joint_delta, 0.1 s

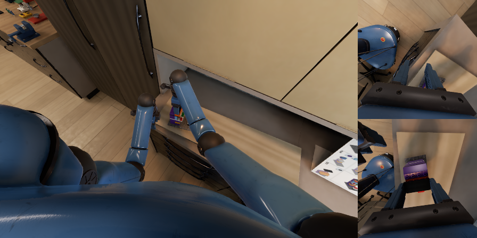R joints -36 42 63 0 -105 129, 556 129 930, 0 0 -100, 100 -5 0, 63. L joints 6 5 107 0 -112 -89, 456 253 856, 0 0 -100, 99 12 0, 41. Torso joints 686. Base. Camera 96 16 1596, 50 12 -86, 23 -97 0

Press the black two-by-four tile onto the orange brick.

R501499501500500499488 L501500500500500499500 B500500500
